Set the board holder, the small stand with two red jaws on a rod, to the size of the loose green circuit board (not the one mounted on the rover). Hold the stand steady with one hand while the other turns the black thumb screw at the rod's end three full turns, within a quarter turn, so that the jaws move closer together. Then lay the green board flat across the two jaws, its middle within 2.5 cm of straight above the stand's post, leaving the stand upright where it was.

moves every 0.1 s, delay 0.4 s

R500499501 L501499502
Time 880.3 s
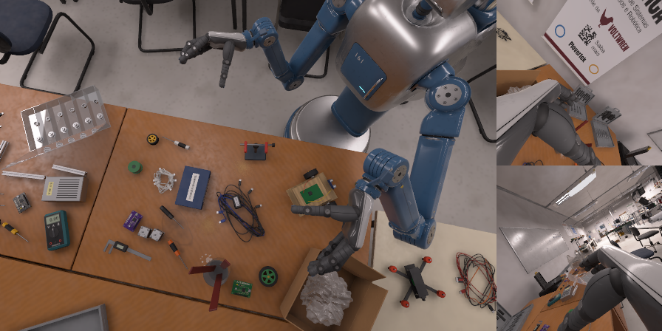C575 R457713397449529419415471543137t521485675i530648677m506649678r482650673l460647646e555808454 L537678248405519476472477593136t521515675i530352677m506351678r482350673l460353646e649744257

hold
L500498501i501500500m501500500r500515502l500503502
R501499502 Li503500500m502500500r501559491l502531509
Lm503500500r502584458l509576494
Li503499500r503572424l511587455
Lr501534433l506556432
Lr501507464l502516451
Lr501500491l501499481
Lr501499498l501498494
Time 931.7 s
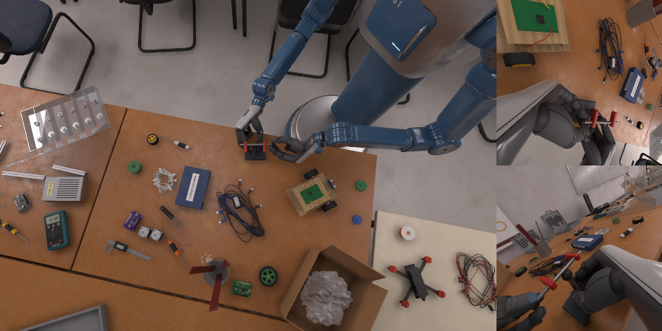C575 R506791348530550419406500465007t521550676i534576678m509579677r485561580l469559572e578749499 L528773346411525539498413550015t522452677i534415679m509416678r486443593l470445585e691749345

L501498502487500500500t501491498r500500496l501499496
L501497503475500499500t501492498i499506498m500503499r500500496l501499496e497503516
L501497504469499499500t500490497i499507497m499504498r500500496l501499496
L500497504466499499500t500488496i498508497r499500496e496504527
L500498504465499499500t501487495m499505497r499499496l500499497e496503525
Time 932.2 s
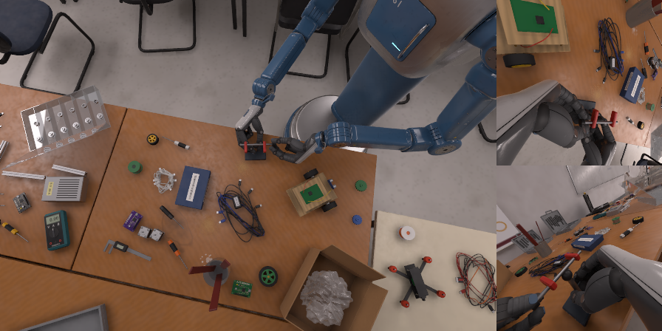C575 R506791348530550419406500465007t521550676i534576678m509579677r485561580l469559572e578749499 L528773346412528538498418557011t522449676i534417678m509418677r486443590l470444581e691749347

Rt501515495i499495498 L501499505465498499500t501486495i498509497m500506498r499499496l500499497e493502503
L501499506465498499500t501486496r500499496l500499497e487500474
L501500505464499499500r500499497l500499497e484500472
L500500504463500499500e485501488
L500501505461500499500m500505498r500498498l500499498e486502497
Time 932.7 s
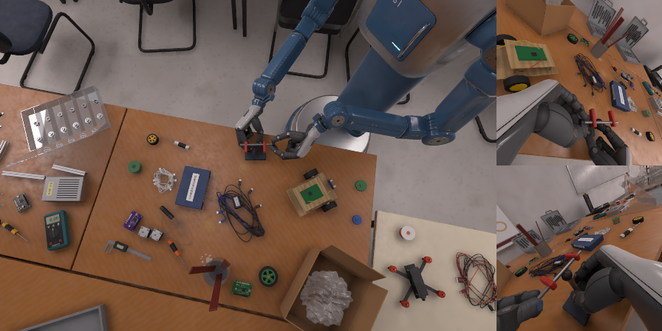C575 R507791348530550419406500465007t521549676i534576678m509579677r485561580l469559572e578749499 L528773347413548514497467595009t522448675i534417678m508419676r486443584l470442576e689750354

L501502506459500500500e484502497
L501503506458500500500e482502493
L500503505462500499500r499498499e481501491
L500502503469500499500t500491497i499506498m500504498
L501501501480500500500t500497499i500502499m500501499r499500500
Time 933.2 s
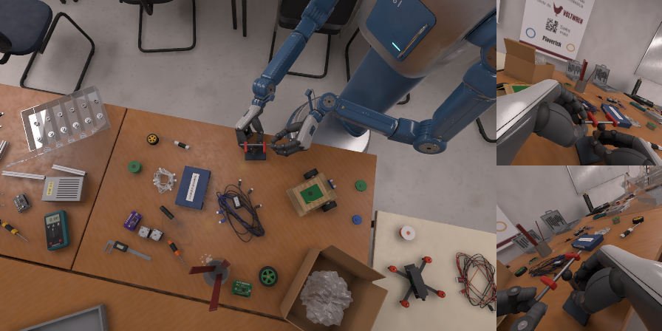C575 R506791348530550419406500465007t521549676i534576678m509579677r485561580l469559572e578749499 L528774347415547477497539592009t522448676i534417678m509419677r486441580l469441572e682751347

L501500500t500501500i500499500m500499500r501501500
L501498499510501501500
L501497498526501501500t500501500i500499500m500499500
L502496497538500501500i500499500m500499500
L502496496544500502500t500503500i500496500m500496500e519499510
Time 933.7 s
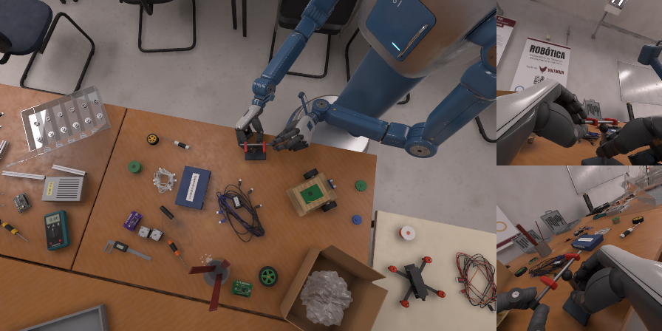C575 R506791348530550419406500465007t521549676i534576678m509579677r485561580l469559572e578749499 L528774348415532458497577564011t522450676i534417678m509418677r486440580l469441572e675751344

L502496496545500502500t500505500i499494500m500494500r499502505l500500503e518499510
L502497495543500501500t500505500l500502505e521500529
L502497495539500501500i500498500r499502511l501503509e517500528
L503497496536500501500l500501505e510499513
L502499496534500501500t500501501i500501500l500500504e505499501
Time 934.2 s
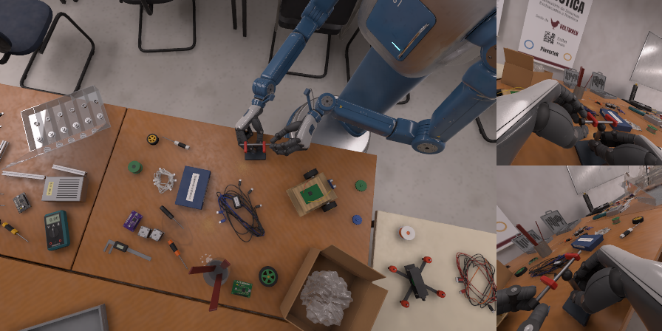C575 R506791348530550419406500465007t521550676i534576678m509579677r485561580l469559572e578749499 L528774347413549488496518598019t522453676i534412678m509413677r487441580l469441572e684751348

L502500496534501501500r500500503l500500502
L502500495534501501500r500500503l501500502
L502500495533501500500l501500502e500497473
L501501497531501500500l501500502e500496470
L501500498525501500500t500496500i500503500m500502501l501501502
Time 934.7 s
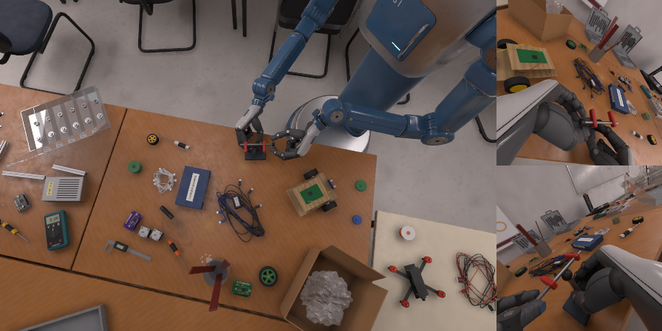C575 R506791348530550419406500465007t521550676i534576678m509579677r485561580l469559572e578749499 L528774347412542521497450587025t521457677i534410678m509411677r486443591l469443581e690750354

L502500498515502500500t500494500i500505500m500504501
L502500498507502500500m500504500
Lt500495500i500505500m500506500
Lt500497499i500501500m500502499
Lt500493498i499504499m500504499r500499497l500500498
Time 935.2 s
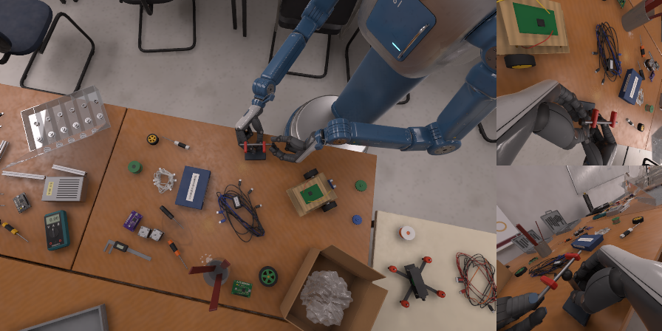C575 R506791348530550419406500465007t521550676i534576678m509579677r485561580l469559572e578749499 L528773346411526539498414552020t521453677i534413678m509412678r486443594l470444584e691748344

Lt501492497m500503498r500500496l501500496
L501499501493500500500i499504498r500500496
L501498502481500499500t501491497i499505498m500503498r500500496l501499496
L501497504472499499500t501489497i499506498m500504498r500500496l501499496e495505522
L500497505467499499500t500488496r500499496e495505526
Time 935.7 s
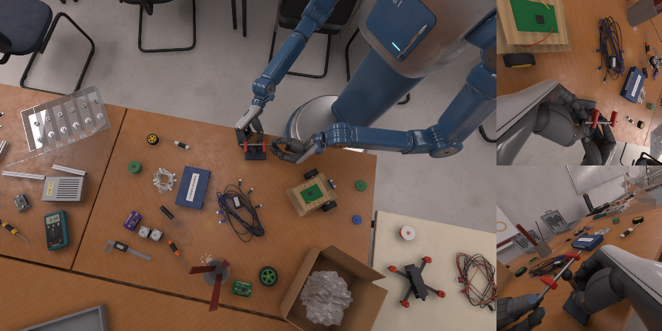C575 R506791348530550419406500465007t521550676i534576678m509579677r485561580l469559572e578749499 L528773346412525540498413550011t521449676i534416678m509417677r486443592l470444582e691748342

L500497505466499499500t500485496i499508498m499505498r500499496l500499497e496504528
L501498505466499499500r500499496l500499497e496503524
L500499505466498499500m500506497r500499496l500499497e495502513
L500500505465498500500t500486495i498509497m500506498r500499496l500499497e492502502
L500500506463499500500t500488496m500505498e488502488
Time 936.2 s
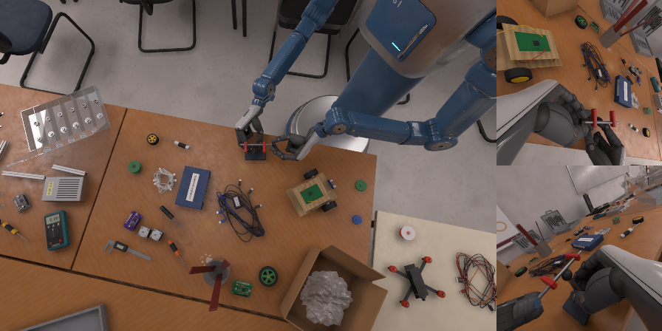C575 R506791348530550419406500465007t521550676i534576678m509579677r485561580l469559572e578749499 L528773346413543523497448586009t522448676i534416678m509418677r486443586l470443577e690750352

L500500506461500499500t500490497i498508498m500504499r499498498l500499498e486502487
L500501505459500499500e484502493
L500502506458500499500t499491497i499507498m500503499r499498499e483502493
L500502506461500500500t499492498i499505498e482502490
L500502504466500500500t499494498m500502499e483501489
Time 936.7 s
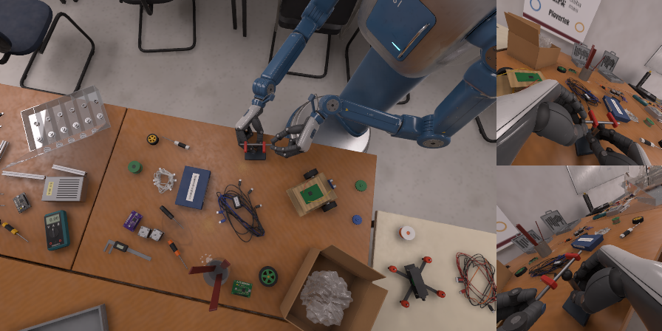C575 R506791348530550419406500465007t521549676i534576678m509579677r485561580l469559572e578749499 L529774347414550489496515599009t522447676i534416678m508419677r486441580l469441573e686751352

L500502503476501500500t500497499i499502499m500501499
L500501502487501500500t501500500i500500501m501500500r500501500
L501499500503500500500i500499500m500499500
L501497498520500501500t500501500i500499500m500499500
L501496497533501502500m500498500
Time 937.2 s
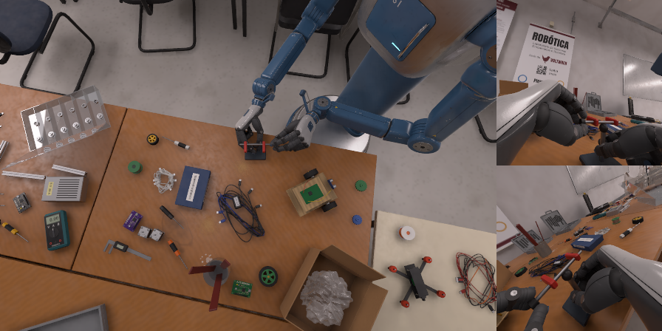C575 R506791348530550419406500465007t521550676i534576678m509579677r485561580l469559572e578749499 L528774348415535460497573569010t522448676i534416678m508419677r486440580l469441572e678752348

L501496496541501502500t500501499i500498500m500498500
L502496496543500501500t500506499i500495500m500494500r500500502l500501502
L503496496541500501500t500507500i500495500r500501506l501504504
L503497495538500501500i500497500r500501505l500501506
L502498495536500501500t500502501r500502509l502503506e509498509
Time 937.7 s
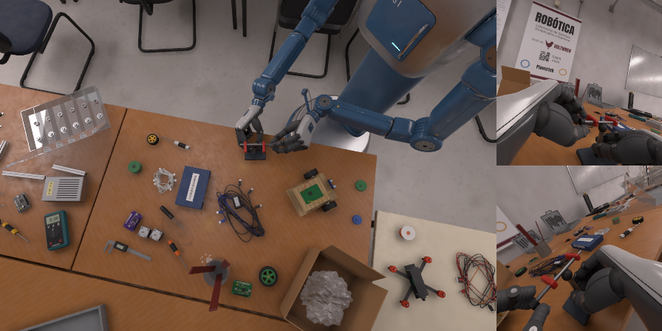C575 R506791348530550419406500465007t521550676i534576678m509579677r485561580l469559572e578749499 L528774347414545478497539592014t522450676i534414678m509416677r486441580l469441572e683751351

L502499495535501501500i500501500m500499501l501501508e506499502
L502499496534501501500r500501506e503498488
L502499496533501500500r500500503e501498478
L502500496533501500500r500500503l500500502e500497473
L502502496531501500500e501496471
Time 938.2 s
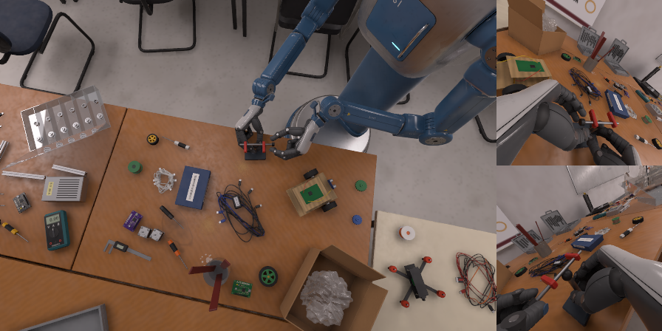C575 R506791348530550419406500465007t521550676i534576678m509579677r485561580l469559572e578749499 L528774347412546513496467594025t522457677i534410678m509411678r486443590l470445580e690750356

L502501496528501500500t500497500i500503500m500503500e501495472
L502501498520502500500t500494500i500506500m500506500
L501501499510502500500i500506500
L501500499504501500500t500495500i500505500m500505500
Lt500497499i499502499m500501499r500500499l501500499
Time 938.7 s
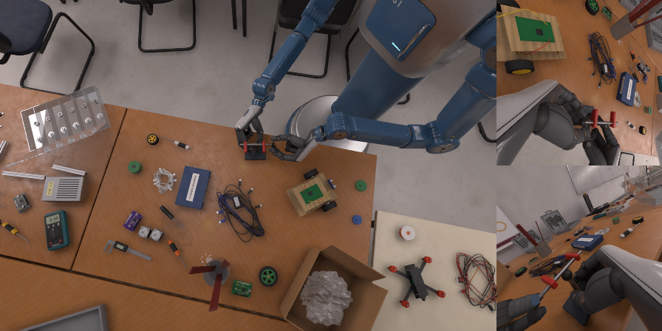C575 R506791348530550419406500465007t521550676i534576678m509579677r485561580l469559572e578749499 L528773346411529536497419558024t522456677i534411678m509411678r486443594l470445585e691749345

Lt500492497i499505498m500503498r500499496l501499497
Lt500495498i499503498m500501498r500500496l501499496
L501500500497500500500r500500496
L501499501487500499500t501493498i499505498m500503499r500500496l501499496
L501497503475500499500t501491497i499506498m500503499r500500496
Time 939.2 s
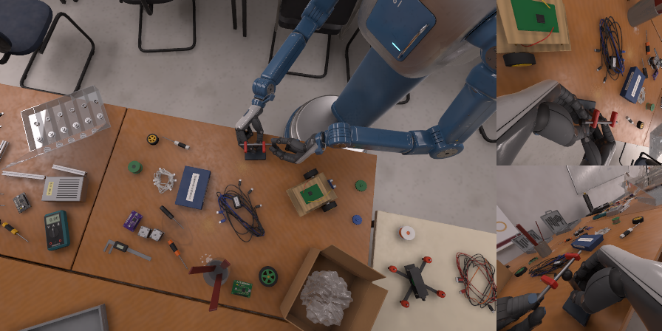C575 R506791348530550419406500465007t521550676i534576678m509579677r485561580l469559572e578749499 L528773346412524540498413550012t522449676i534416678m509417678r486443593l470445584e691748341

L501497504468499499500t501489496m500504498r500499496l501499497e495505524
L501497505466499499500t501487496i499507498r500499496l500500497e495505525
L501498505466499499500m500504498r500499496l500500497e495504527
L501498505466498499500t500487496i498508498m500505498r499499496l500499497e495503523
L500499506465498499500r499499497l500499497e490501497
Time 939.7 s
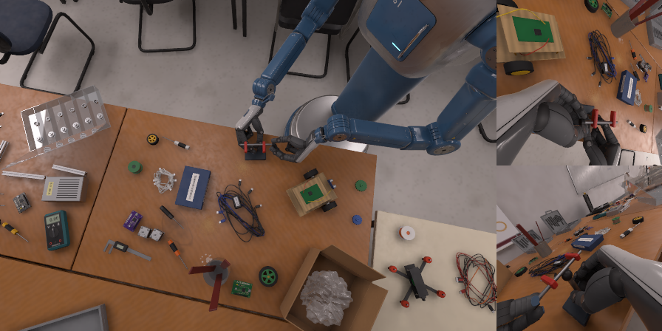C575 R506791348530550419406500465007t521550676i534576678m509579677r485561580l469559572e578749499 L528773346412537531498433575010t522449676i534416678m509418677r486443586l470443578e690749347

L500499506464499499500t500486496i498509497r499499497e487501484
L501500504462499500500t500487496r500498498l500499498e487502491
L501501505461500500500e487503498
L500502506459500499500e485502496
L500502506458500499500m499506498r499498499e481501492
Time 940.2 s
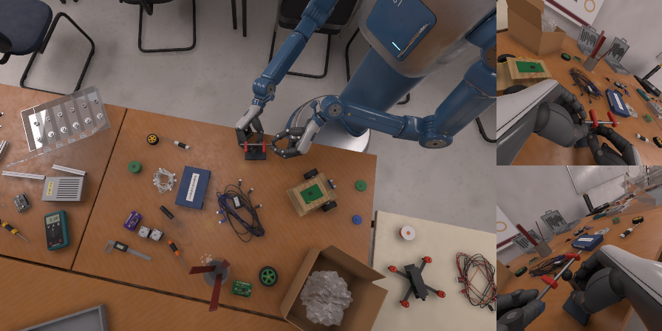C575 R506791348530550419406500465007t521549676i534576678m509579677r485561580l469559572e578749499 L528773347414551500496494600010t522448676i533416678m509418677r486441581l469442573e687750350

L501502505462500500500e482501490
L501502504469500500500t501490497i499505498m500504498r500499500e484501490
Rt501517495m499493497 L501501502480500500500t500497499i500502499m501501499r500501500
L501500501493501500500t500501500i500499500m501499500
L501498499511501501500m500499500r500501500
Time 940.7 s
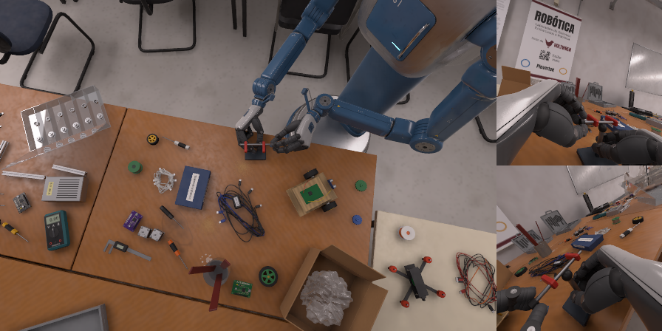C575 R506791348530550419406500465007t521549676i534576678m509579677r485561580l469559572e578749499 L528774348415539464497564577009t522448676i533417678m508419677r486439579l469441572e679751347

L501497498526500501500i500499500m500499500
L501496497537500501500t500501500i500499500m500498500
L502496496543501501500t500503500i500496500m500496500
L502496496543501502500t500504500i500495500m500496500
L502496495541500501500i500496500e517499519
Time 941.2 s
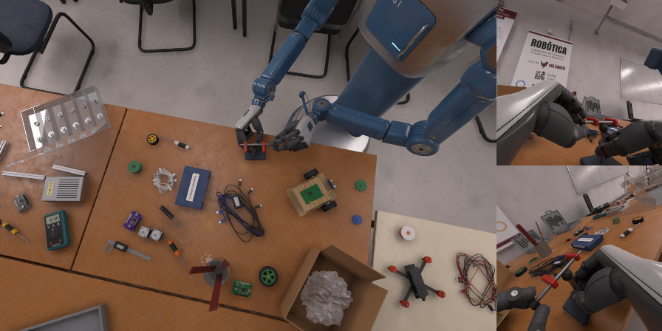C575 R506790348530550419406500465007t521550676i534576678m508579677r485561580l469559572e578749499 L528774347415538465497563577013t521450676i534415678m509417677r486440580l469441572e678751347

L502497495538500501500t500503500i500499500m500498500r500502506l501502505e515499535
L503498496535500501500m500498500r500502505l500502505e511499526
L503499496534500501500t500502500r500502510l501503508e504499502
R501499500 L502499496534500501500m500499501r500501507e500499485
L501500495534501501500t500501501r500500506l500500504e499499476
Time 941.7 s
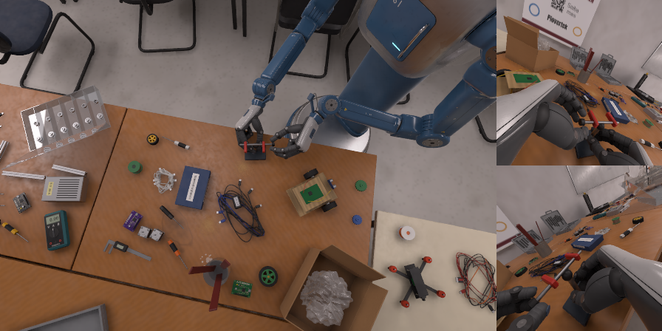C575 R506790348530550419406500465007t521550676i534576678m508579677r485561580l469559572e578749499 L528774347413549502497490599022t521454676i534410678m509412677r486441581l469441573e689751358

L502501496533501500500r500500503l500500502e500498472
L502501497532502500500r500500503l500500503e500496471
L502500497527502501500t500498500i500502500m500503500l501501503
L501500497517501500500t500494500i500504501m500505500
L502500498508501499500i500504500m500505500
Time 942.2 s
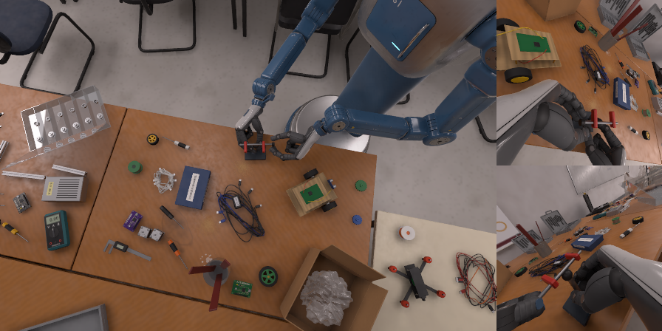C575 R506790348530550419406500465007t521550676i534577678m508580677r485561580l469559572e578749499 L528774346412536530497432573024t521457677i534411678m509411678r486443592l469444582e691750353

L501500500503501500500t500495500i500505500m500505500
Lt500498499i500502499m500502499
Lt501493498i499504499m499504498r500500498l500499498
Lt501487496i499506498m499506497r500500496l501500496
L501499501496500499500t502483495i499508498m499507497r500500496l501499496e498501498
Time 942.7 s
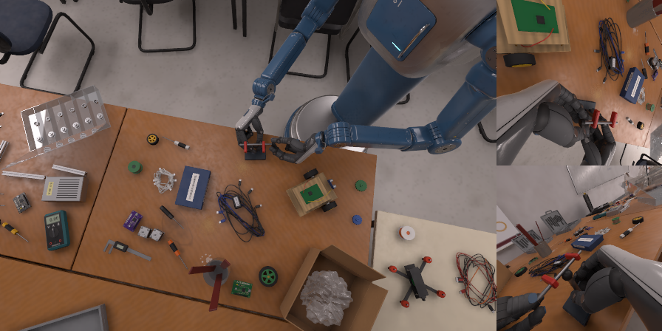C575 R506790348530550419406500465007t521550676i534577678m508580677r485561580l469559572e578749499 L528773346411525539498413550014t521451677i534415678m509416678r486443594l470445585e691749346

L502498502486500499500r500500496l501499496
L501498502476500499500t501484495i498509497r500500496l501499496e497504525
L501497503469500499500t500486495m500505498r500500496
L501497504466499499500t500487496i498508498m500504499r500499496l500499497
L500498505466498499500t499488496r499499496l500499497e496503521
L500499505466498499500m500503499r499499496l500499497e493501492
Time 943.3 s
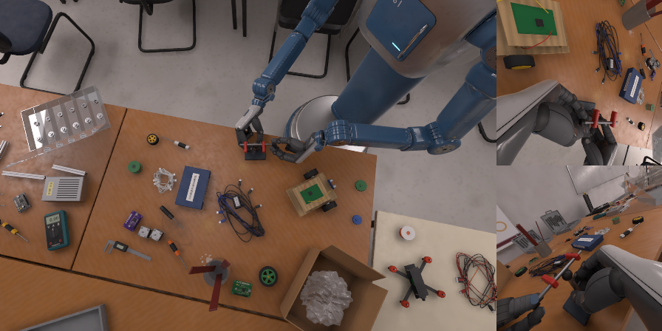C575 R507790348530550419406500465007t521550676i534577678m508580677r485561580l469559572e578749499 L528773346412531536498421562009t522448676i534417678m508420677r486443589l470444580e691749350

L500499505466499499500t499490497i499507498r499499496l500499497e491501482
L500500505465499500500t499491497i499506498m500502499e491502494
L500501505463500500500t498493498i499505498r500498498l500499498e491502502
L501501506461500499500m500501499l500499499e489502501
L500501506460500499500t498494498r500498499e486502496
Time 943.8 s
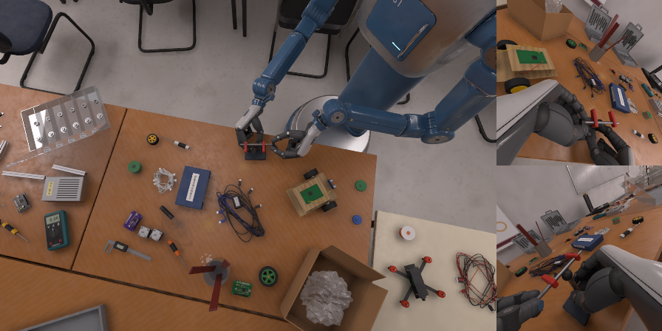C575 R507790348530550419406500465007t521550676i534577678m508579677r485561580l469559572e578749499 L529773347413549510496474596009t522448676i534417678m508419677r486442583l470442574e688750353

L500502506459500499500i499506498r499498499e483502491
L500503505462500500500t499492498m500503499e482501488
L501502503467500500500t500491498i499507498e483501487
L501502502476500500500t500490497m500504499
L501501501488501500500t500490497m500503499
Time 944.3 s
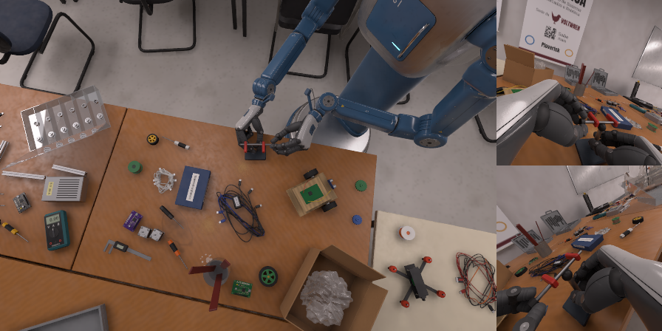C575 R506791348530550419406500465007t521550676i534577678m508579677r485561580l469559572e579749499 L528774347415546474497545589010t521448676i534417678m508418677r486440580l469441572e682751352

Lt500493498i499505498m500502499
Lt499494498
Lt499495498i499504498m501501499
Rt501510497i499497499m500495498 Lt500497499i499503499
Rt500502500i500499500m500499500 Lt500499500i500501500m500501500
